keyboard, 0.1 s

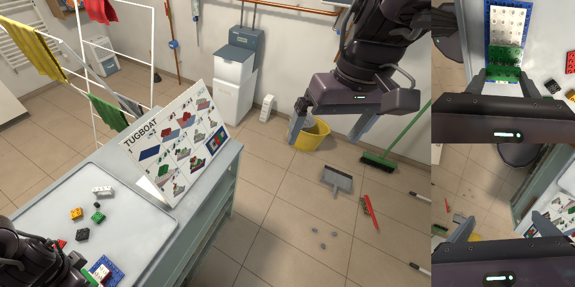R 204 277 263, 0 100 0, -100 0 -4, 110. L -337 617 77, 0 100 0, -83 0 56, 62. Base. Camera 701, 0 75 66, 100 0 0

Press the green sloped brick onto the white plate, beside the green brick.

L> x10
